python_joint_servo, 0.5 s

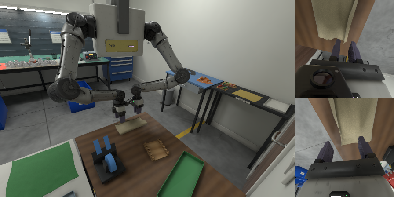R joints 49 21 -124 113 21 -75 23, 211 -63 57, 17 2 -98, 98 9 17, 70. L joints 47 23 -124 117 20 -80 37, 188 82 65, 17 2 -99, -98 -14 -17, 25. Torso joints 569. Base. Camera 938 -286 644, -75 45 -48, 47 88 8
right.servo_j([0.848, 0.363, -2.165, 1.979, 0.372, -1.307, 0.409])
right.gripper.move(0.070)
left.servo_j([0.817, 0.397, -2.171, 2.044, 0.350, -1.394, 0.652])
left.gripper.move(0.025)
torso.move(0.569)
base.move(0.000, 0.000, 0.000)

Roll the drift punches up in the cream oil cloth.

right.servo_j([0.730, 0.359, -1.944, 1.909, 0.466, -1.386, 0.762])
left.servo_j([1.009, 0.615, -2.152, 2.238, 0.483, -1.338, 0.532])
